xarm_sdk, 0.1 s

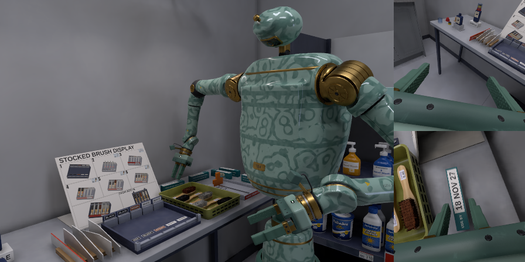R 170 -619 886, 50 9 -86, 18 -98 0, 35. L 369 239 1004, 76 -50 -41, -58 -81 -8, 110. Base. Camera 817 759 1338, -49 -86 -14, -87 50 -3
right.set_servo_cartesian([170.1, -619.2, 886.4, 179.9, -30.4, 10.7])
right.set_gripper_position(272)
left.set_servo_cartesian([368.8, 239.0, 1003.7, -169.3, -65.6, -45.1])
left.set_gripper_position(850)
base.move(0.0, 0.0, 0.0)

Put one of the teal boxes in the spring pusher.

right.set_servo_cartesian([175.3, -616.5, 878.1, 179.9, -30.3, 10.7])
right.set_gripper_position(388)
left.set_servo_cartesian([368.8, 238.9, 1003.5, -169.3, -65.7, -45.1])
base.move(0.1, 0.2, 0.0)
